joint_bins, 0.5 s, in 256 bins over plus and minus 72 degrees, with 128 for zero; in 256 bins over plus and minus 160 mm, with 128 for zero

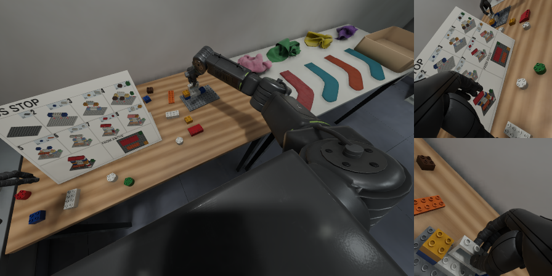R joints 63 32 -59 62 49 -56 24, 699 -238 76, 2 2 -100, 100 7 2, 10, tips 13 28 104, 20 50 105, 5 51 105, -9 35 47, -18 35 43. L joints 127 110 -118 126 99 -68 -23, 359 373 191, 0 -1 -100, -76 64 0, 81, tips 13 10 103, 18 -89 104, 3 -90 105, -11 -90 102, -24 -88 86. Torso joints 666. Base. Camera 113 -29 560, 45 -23 -86, -45 -90 0

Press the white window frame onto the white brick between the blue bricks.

127 128 128 128 127 129 129 0 128 128 128 128 128 128 128 128 128 128 128 128 128 128 128 128 128 128 128 128 128 128 255 128 128 128 128 128 128 128 128 128 128 128 128 128 128 128 128 128 128 128
